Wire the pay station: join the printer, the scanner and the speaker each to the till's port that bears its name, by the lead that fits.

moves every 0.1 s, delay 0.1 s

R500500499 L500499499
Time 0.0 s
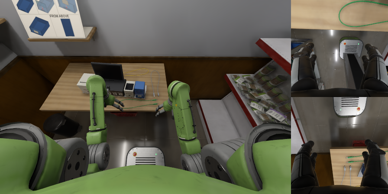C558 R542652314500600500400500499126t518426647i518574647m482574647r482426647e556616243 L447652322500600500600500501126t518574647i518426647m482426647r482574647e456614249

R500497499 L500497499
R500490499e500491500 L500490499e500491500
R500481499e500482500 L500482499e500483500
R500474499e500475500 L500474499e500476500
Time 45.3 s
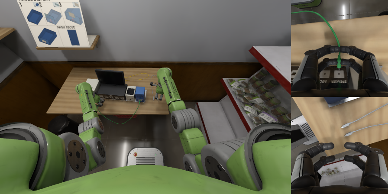C558 R534673359500600500532500595022t518481631i518519630m482519630r482481630e548605283 L400696351500600505401499511000t518505629i518496629m482489629r482510628e437629280

hold
hold
hold
hold
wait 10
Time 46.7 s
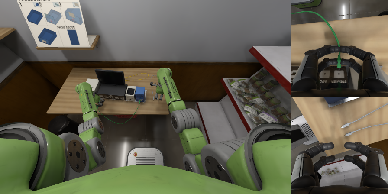C558 R534673359500600500532500595022t518481631i518519630m482519630r482481630e548605283 L400696351500600505401499511000t518505629i518496629m482489629r482510628e437629280

hold
hold
hold
hold
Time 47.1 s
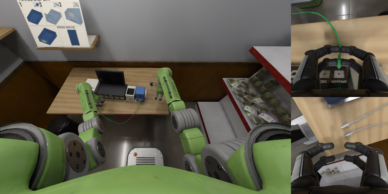C558 R534673359500600500532500595022t518481631i518519630m482519630r482481630e548605283 L400696351500600505401499511000t518505629i518496629m482490629r482510628e437629280

hold
Ri500500501m500500501
Rt500494506i500506506m500506506r500494506
Rt500479514i500523515m500523515r500477515
Rt500459517i500542517m500542517r500457517
Rt500454510i500548510m500548510r500452510
hold
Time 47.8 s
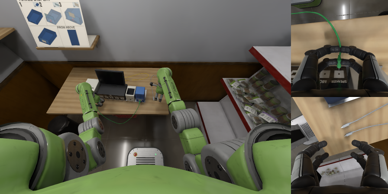C558 R534673359500600500532500595097t518444649i518556649m482556649r482443649e548605283 L400696351500600505401499511000t518505629i518496629m482490629r482510628e437629280

Rt500482498i500518498m500518498r500483498
hold
hold
Rt500505500i500497500m500497500r500502500 L501500507497499500500
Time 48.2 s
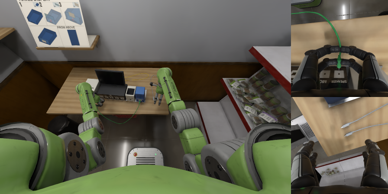C558 R534673360500600500532500595126t518426647i518574647m482574647r482427647e548605283 L400696351500600505401500511000t518505629i518496629m482490629r482510628e437629280

Rt500513500i500491500m500491500r500508500 L502501514494499501500
Rt500513500i500488500m500488500r500512500e500499502 L502499514e495491523
Rt500510499i500490499m500490499r500511499 L502499509
Rt500506499i500490499m500490499r500510499 L502499505
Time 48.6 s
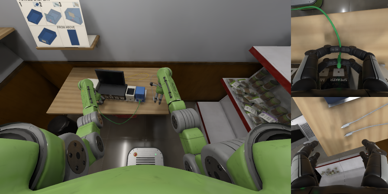C558 R534672359500600500532500595105t518441646i518561647m482561647r482439647e548604283 L400696356499600500401499510000t518505629i518496629m482490629r482510628e435625286

Rt500504500i500490500m500489500r500511500 L502498505
Rt500504500i500488500m500488500r500512500 L502498505
Rt500505500i500488500m500488500r500513500 L502497507
Rt500507500i500489500m500488500r500512500
